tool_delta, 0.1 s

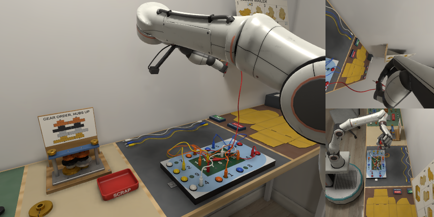R 210 87 658, 86 50 -10, 17 -9 98, 0, tips 25 53 155, 26 77 157, 10 64 90, -14 61 80, -31 59 73. Base. Camera 419, -1 31 95, 100 3 0

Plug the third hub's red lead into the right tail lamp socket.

R473487499492487497500t501505498i501495498m500500501r500500500l501500500 B500500500
